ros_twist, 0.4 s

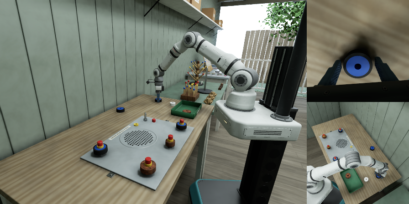R 524 -423 11, 0 0 -100, 0 -100 0, 70. Base. Camera 525 928 448, 3 -95 -32, -100 -3 2

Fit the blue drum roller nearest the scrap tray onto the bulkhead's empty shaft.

twist: {linear: {x: 0.000, y: 0.000, z: 0.000}, angular: {x: 0.00, y: 0.00, z: 0.00}}
gripper: {position: 0.044}
cmd_vel: {linear: {x: 0.000, y: 0.000}, angular: {z: 0.000}}
